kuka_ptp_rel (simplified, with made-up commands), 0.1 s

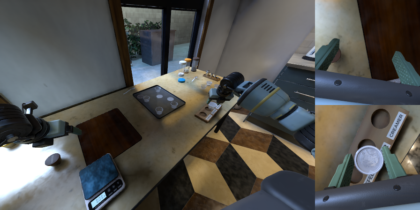R joints 89 62 -49 84 -123 80 41, 618 -520 89, 39 -19 -90, -43 -90 1, 51. L joints 108 54 -74 115 -120 84 60, 571 261 134, 49 1 -87, 1 -100 -1, 96. Torso joints 335. Base. Head -17 39. Camera 219 -25 497, 74 -23 -63, -30 -96 0

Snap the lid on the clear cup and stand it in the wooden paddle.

R: PTP_REL {A1 0.26, A2 -1.25, A3 -0.23, A4 -2.29, A5 -0.50, A6 -0.83, A7 -0.97}
R: GRIP(41.3)
